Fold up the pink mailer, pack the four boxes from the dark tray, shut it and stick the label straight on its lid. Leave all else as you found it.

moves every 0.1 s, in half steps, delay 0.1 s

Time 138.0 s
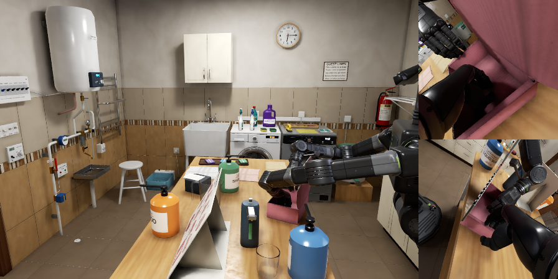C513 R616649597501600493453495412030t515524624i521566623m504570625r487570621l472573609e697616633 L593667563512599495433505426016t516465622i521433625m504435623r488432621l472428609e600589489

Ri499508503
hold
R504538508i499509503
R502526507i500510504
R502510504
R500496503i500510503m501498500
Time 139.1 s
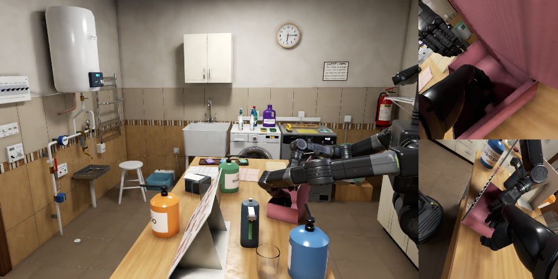C513 R616648598504600496452498412033t515524624i521573627m504569625r487570621l472573609e697615634 L593667563512599495432505427016t517465622i521433625m504435623r488432621l472428609e600589488

R500534503
R502540504m500503502
R502540507
R502540507
Ri500501501
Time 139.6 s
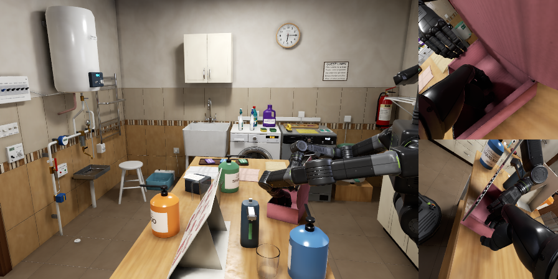C513 R616649597501600494453495412029t515524624i521569625m505566621r487570621l472573609e698617633 L593667563512599495433505426017t516465622i521433625m504435623r488432621l472428609e600589489

Rm499506505
Rm499507506
Ri500502501m499508506
Ri500503502m499509507
R504524511t500493500i500511501m498519507r500507500l500506500
R505500512t500488500i500518501m498527507r500512500l501510500
R510478519502502494500t500484500i500525499m498531506r501513500l501515500e509480518
R518460525496504499500i500514499m499531503r500512500
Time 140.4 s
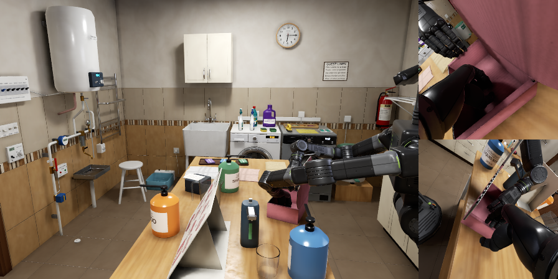C513 R617648598501600495453496412042t515518624i521578626m504572624r487576622l472578609e698616634 L593667563512599495433504426017t516465622i521433625m504435623r488432621l472428609e600589489

R536450535489508507500i500503499m501507498r500507500l500506500
R556458546482514516500i500496500m501494498
R569472549476516519500i500496500m501488498
R573482544475518521500
R573492531475518521500
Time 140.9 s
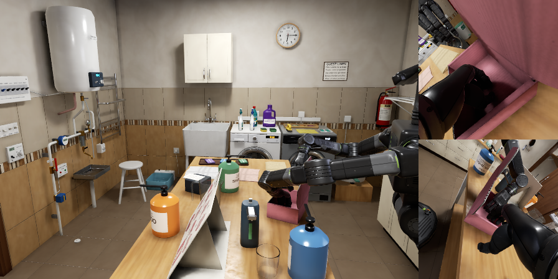C513 R627639607492598484446483417068t515507624i521588625m503591626r487587622l473589609e715614641 L593667563512599495432504427017t517465622i521433625m504435623r488432621l472428609e600589488

R571498517474520522500
R572506494475518521500m500499500
R579514470478516521500
R579524448480516518500e623474479
R563532436482516516500e604482471
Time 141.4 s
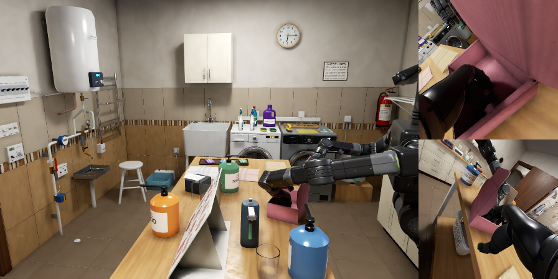C513 R645639608470590467440456433066t515507624i521587625m504587625r487587622l473589609e747613640 L593667563512599495432504427017t517465622i521433625m504435623r488432621l472428609e600589488

R533534426484514513500e563510464
R496532414487512513500e522540464
R477522424492508509500
R480510458
hold
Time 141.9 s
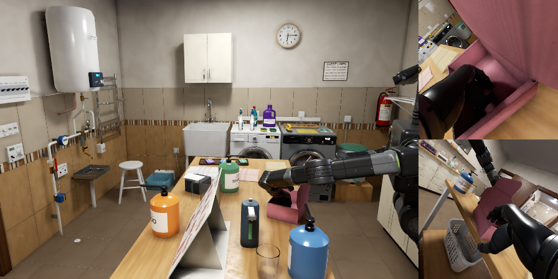C513 R651646590456581461440441446066t515507624i521587625m504587625r487587622l473589609e761616633 L593667563512599495432504426017t516465622i521433625m504435623r488432621l472428609e600589488

R497500500
hold
R493500499
R472502508497498500500
R451502522496496502500
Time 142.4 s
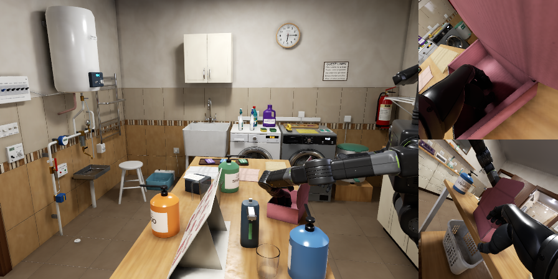C513 R651646588455581461440441446066t515507624i521587625m504587625r487587622l473589609e760617633 L593667563512599495432504426017t516465622i521433625m504435623r488432621l472428609e600589488

R441496537499490502500
R441490547501486498500
R438480544503484497500
R431474537504484495500l497500500
R426474517504482495500
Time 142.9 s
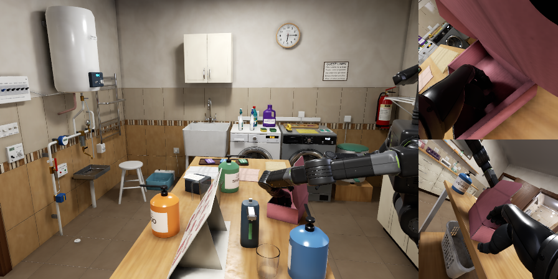C513 R640645596458580457444440442066t515507624i521587625m504587625r487587622l475588609e745623634 L593667563512599495432504426017t516465622i521433625m504435623r488432621l472428609e600589488

R422478501504480495500
R428486487502472494500l498505499
R438490478501466493500m500501500l499505499
R456494472500462490500m500503500
R471494466500462487500l500501499
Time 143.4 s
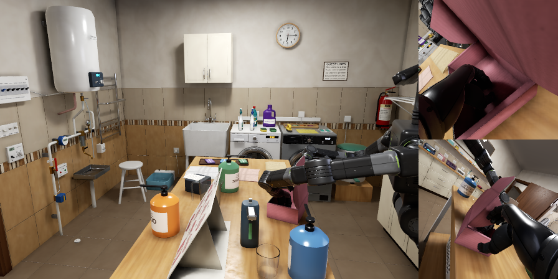C513 R622640597472583451457444430064t515507624i521587625m504585625r487587622l472588610e718624634 L593667563512599495432504426017t517465622i521433625m504435623r488432621l472428609e600589488

R482496462500462487500i500502501m500502500
R489498457500462487500m500501500
R496500455500460487500i500504500m500499500
R503502456502462488500m500499500l500499501
R512502463502474491500l500501500e469490490
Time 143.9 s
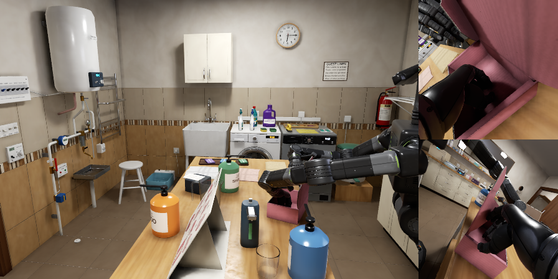C513 R619639588498584446477447419064t515507624i521584626m504588625r487587622l472589609e697621630 L593667563512599495432504427017t517465622i521433625m504435623r488432621l472428609e600589488

R519504471i501504500
R517502483501496498500i501504500
R505502494502500501500
R486500514500506503500i501504500l499503499
R471498533502512504500
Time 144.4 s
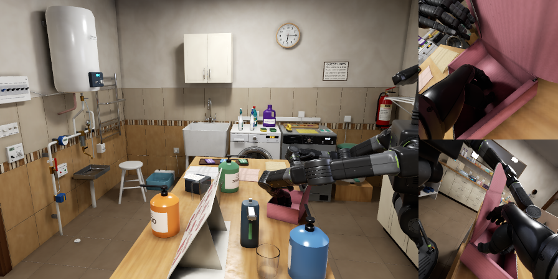C513 R622639582508585447485449416065t515507624i521587625m504587625r487587622l473586610e694620628 L593667563512599495432504427017t517465622i521433625m504435623r488432621l472428609e600589488

R469494547502520507500
R477496553505526509500i501501500l499504499
R491498558511532509500
R499498558516532508500i500499500l500503499
R500498562525526505500
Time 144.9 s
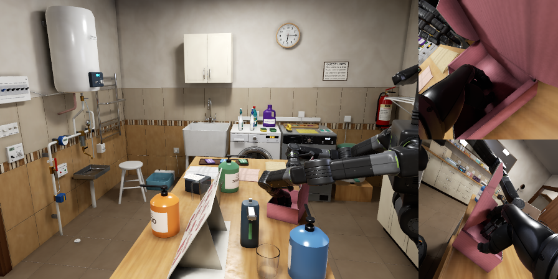C513 R616639594493586450473450418066t515507624i522589625m504587625r487587622l472589609e697619632 L593667563512599495432505427017t517465622i521433625m504435623r488432621l472428609e600589488

R497500560533518501500i499498500l500499500
R481504529536506494500
R465510492536498488500
R456518459535492485500i500499500
R459522449533490488500e436476481
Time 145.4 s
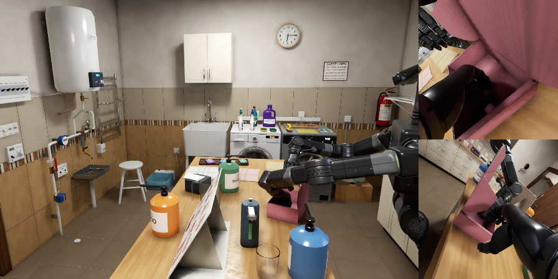C513 R613640604490596476462473411065t515507624i521587625m504587625r487587622l472589609e699613636 L593667563512599495432504426017t517465622i521433625m504435623r488432621l472428609e600589488

R473514460522492492500
hold
R500500497
hold
hold
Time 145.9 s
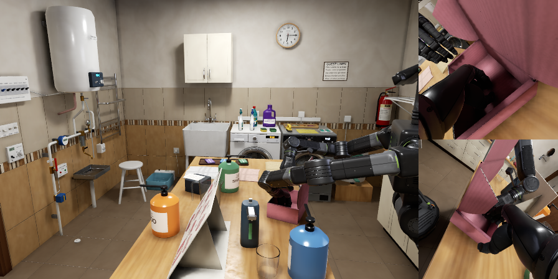C513 R608643598497600491465490407065t515507624i521587625m504587625r487587622l472589609e690610633 L593667563512599495432505427017t517465622i521433625m504435623r488432621l472428609e600589489

R498502496t500506500i500495500m500494500r500494500l500494500
R495506493503500500500t500512500i500489500m500489500r500489500l500488500
R495510491504500498500t500512500i500488500m500488500r500488500l500488500
R495512491504500498500t500511500i500488500m500488500r500488500l500490500
R498518493t500504500i500495500m500495500r500495500l500495500
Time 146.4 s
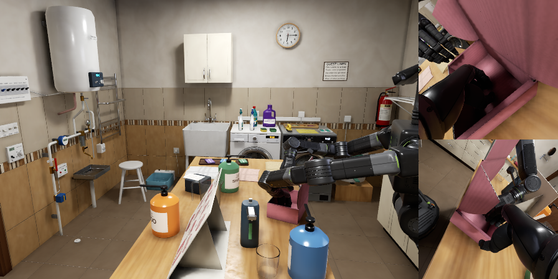C513 R608645597497600492465491407046t515516624i521577625m504577625r487578622l473578609e689610633 L593667563512599495432504427017t517465622i521433625m504435623r488432621l472428609e600589488

R501524496t500502500i500496500m500496500r500496500l500497500
R503536497497504500500t500503500i500498500
R501546498493506502500i500497500
R503550500492508504500t501510498i500494499m500496499
R502544501492506504500t500502500i500499500m500499500
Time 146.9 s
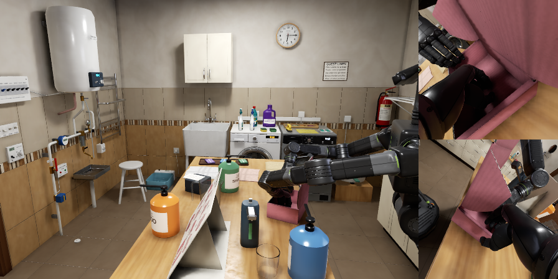C513 R608652596497600491463490408033t515522624i521570625m504570625r487571622l473573609e691614631 L593667563512599495432504427017t517465622i521433625m504435623r488432621l472428609e600589488

R500528500495504503500t500499500i500501500m500501500
Rm500502500
Ri500502500
hold
hold
Rt500504500i500495500m500496500r500495500l500495500 Lt498512503i500496501m500494503r499496501l500498500
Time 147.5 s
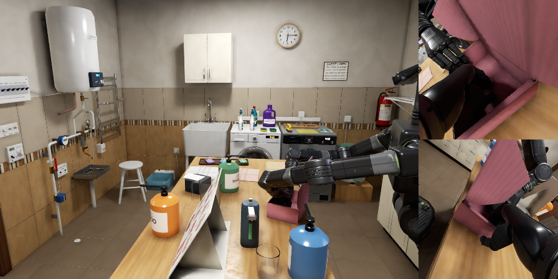C513 R608658596494599487461486409031t515524624i521570625m504570625r487571622l473573609e693617630 L593667563512599495432504427017t517465622i521433625m504435623r488432621l472428609e600589488

Ri500495500 Lt498518503i500490501m500488503r500492501l500492501
Rt500504500i500495500m500496500r500495500l500495500 Lt498525503i500483501m500485503r500485501l501488501
Rt500504500i500495500m500496500r500495500l500495500 Lt498528502i500481500m499479502r500487501l501488500
Ri500495500m500496500r500495500l500495500 Lt498531502i500484499m499479502r500489501
Rt500503500i500495500m500496500r500495500l500495500 Lt498534501i500493499m499480502r499488500l500495499
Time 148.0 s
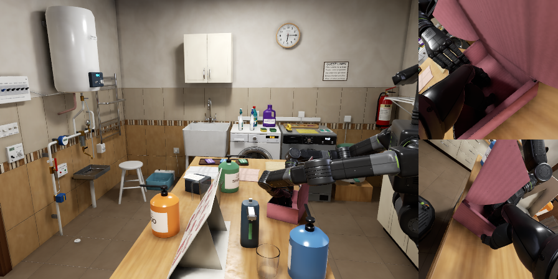C513 R608658596494599487461486409020t515529624i521563625m504565625r487564622l473566609e693617630 L593667563512599495432505426035t516471622i521416626m504425623r488420621l473415610e600589489

Rt500503500i500495500m500496500r500495500l500495500 Lt498536501i500499500m500483502r499487500
Rt500504500i500495500m500496500r500495500l500495500 Lt498537499m500486501r500491499
Rt500504500m500496500r500495500l500495500 Lt498536499r500501500
Rt500504500i500500499m500495500r500495500l500495500 Lt498536497m500497500
Rt500504500i500500499m500495500r500495500l500495500 Lt498533496m500506500r500504500
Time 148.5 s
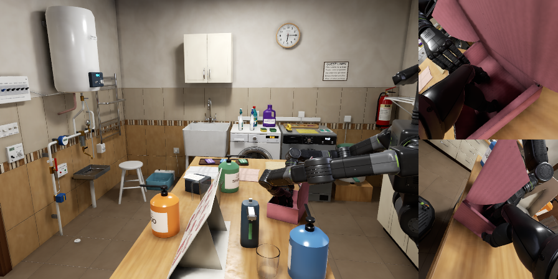C513 R608658596494599487461486409010t515534624i521559626m504558625r487556622l473558609e693617630 L594666564512599494432503427064t516487624i521413625m504404625r487410621l473411609e600588489

Rt500504500m500495500r500498500l500495500 Lt498531495m500509500r500502500
R498500499t500505498i500496499m500499499r500498499l500498500 Lt498525495
Rt502518493i499489497m500496498r501496498 Lt500489502i500506500m500505501
Rt503530486i499484494m500493496r501495498 Lt501465503i500513500m500507502
Rt504532484i499482492m500491495l500499499 Lt502450499i500519498m500511501
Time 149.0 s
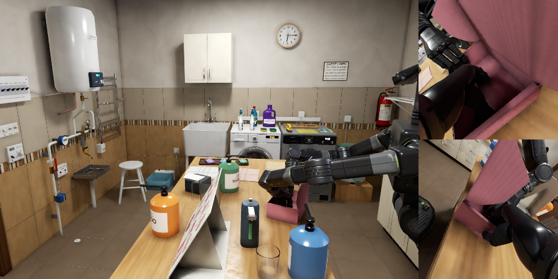C513 R608658596494599487461486409005t516537624i521558625m504556625r487554622l472554609e693617630 L594667564512599494432504427086t514511622i521416625m504405624r487413621l473411609e600589489

Ri499482492m501490495r501495498l501497499 Lt502452498
Rr501494498 Lt502456496m500514500
Rm501491496l501498500 Lt502466495i500499501m500511500
Rt503532484 Lt501482497i500493502m500507500
L513522497t500497500i500490502m499503501
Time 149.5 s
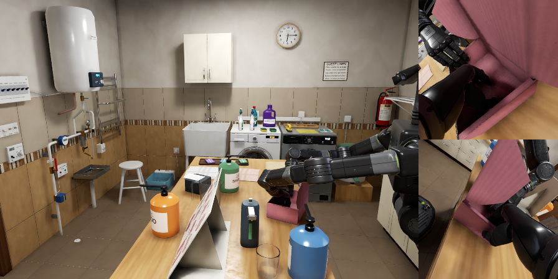C513 R608658596494599487461486409003t516537624i522557625m504555625r488553622l473553609e693617630 L592666562510599493433502426034t516473623i521431624m504416624r487413621l473411609e600587488

L506508489t499513502i500490501m500498502
L503482490t499516503i500490501m500496502
L502442491500498497500t500517503i500493500m500495502e488462483
L500404497503496497500t500512501e486442473
L498390496503494497500t500507500m500501500r500504500l499501500e488438467
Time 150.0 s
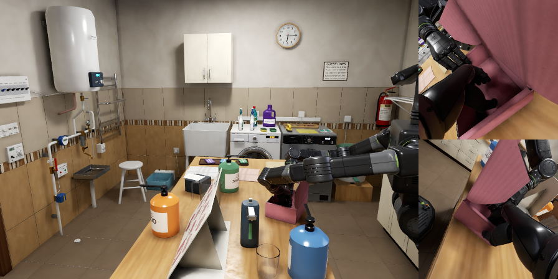C513 R608658596494599487461486409003t516538624i522557625m504555625r488553622l473553609e694617630 L593660562513599494433505426052t515484625i521418626m504416625r487413622l473411609e599586486

L490404484507492495500t500508500i500496500m500498500r500499500l500499500e491466454
L474428463515488494500r500499500l500499500
L454452436522484492500
L441468418529482493500
L436476408534480494500
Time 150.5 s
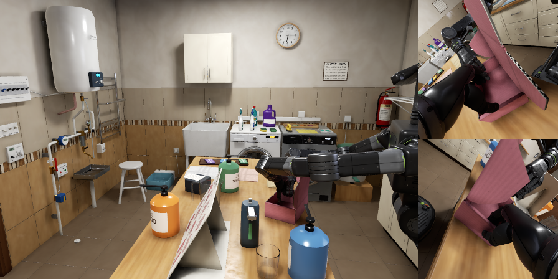C513 R608658596494599487461486409003t517538624i522557625m504555625r488552622l473552609e694617631 L586641554517598508441516421064t515492625i521413626m504414625r487413622l473411609e597578471

L435480405532478495500
Rt502531485i498481492 L450484425525482498500e520536426
L475492461
hold
hold
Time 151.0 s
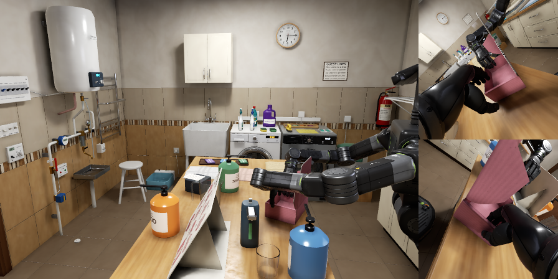C513 R608658596494599487460486409003t518537624i525557625m504554625r488552622l473552609e694617630 L574637538517594530452534419064t515493625i521413626m504414625r487413622l473411609e601585450

hold
hold
Rt499532484i494481491
L504498501
hold
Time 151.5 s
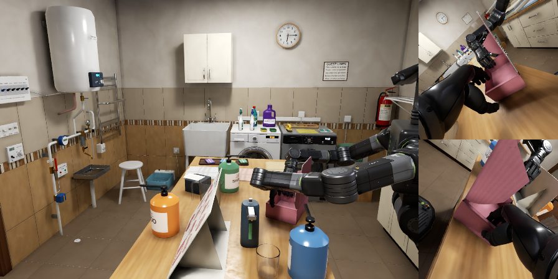C513 R608658596494599487461486409003t517537624i524557625m504554625r488552622l474552609e694617630 L574637538517594529452534419064t515493625i521413626m504414625r487413622l473411609e601585450

hold
hold
Rt500531485r501495498l501499499 B500498502
B501491507
B502482515
L505496507500500500500 B502472523
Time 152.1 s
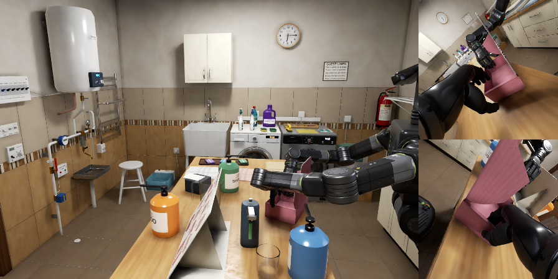C513 R608658596495599487461486409003t517537624i523557625m504554625r488552622l474552609e693617632 L575638538517594530453534419064t515493625i521413626m504414625r487413622l473411609e602585450

B503463531
Ri497480491l501501500 B504455537
R503500503500500500500 B505447543
R500500500t499531485l499501500 B506442548
B507438552
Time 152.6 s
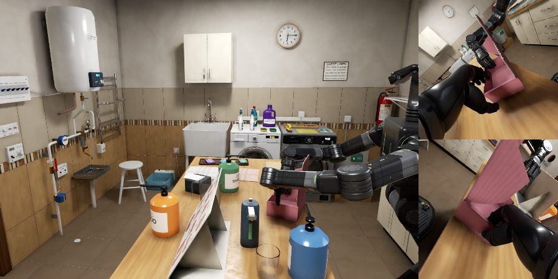C513 R607658604496599487472486405003t517538624i523557625m504554625r488552622l475552608e687617649 L581637543513594532463534414064t515493625i521413626m504414625r487413622l473411609e618585458

B507436554
B508434555
B508435555
B507435555
B506439551
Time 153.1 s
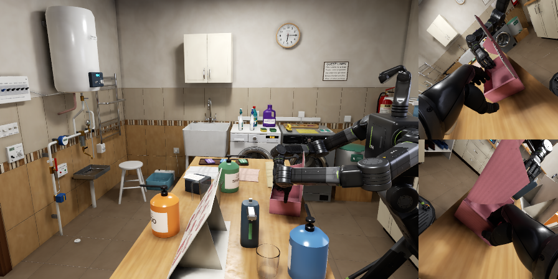C513 R603658614499599486490486401003t517538624i523557625m504555625r488552622l473553608e672617675 L588637549507594534479534409064t515493625i521413626m504414625r487413622l473411609e643585475

B506443547
B506449542
B505456537
B503465530
B502473523
